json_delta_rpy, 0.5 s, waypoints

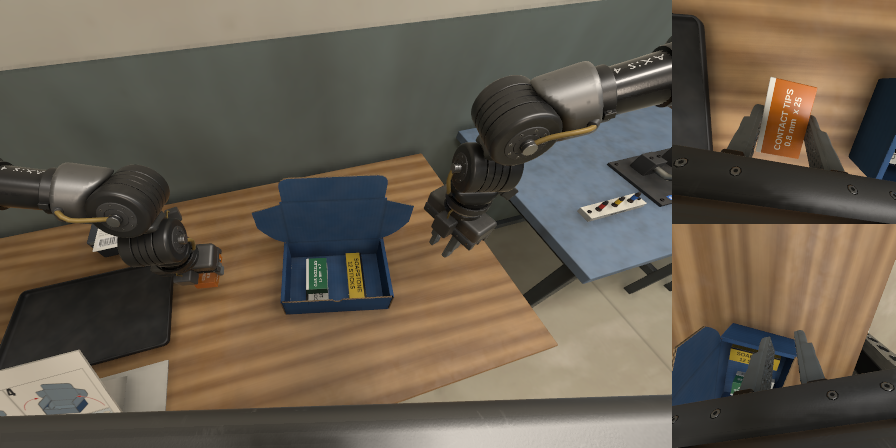R 430 -224 202, 0 0 -100, -85 -53 0, 24. L 429 278 115, 26 2 -97, 7 -100 0, 44. Base. Head -2 53. Camera 124 -1 694, 59 -2 -80, -3 -100 0

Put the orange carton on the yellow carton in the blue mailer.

{"right": {"position": {"x": -0.4, "y": -0.4, "z": 0.1}}, "left": {"position": {"x": 10.9, "y": -213.4, "z": 2.5}, "rotation": {"roll": 0.2, "pitch": 0.1, "yaw": -1.3}, "grip": 0.31}}
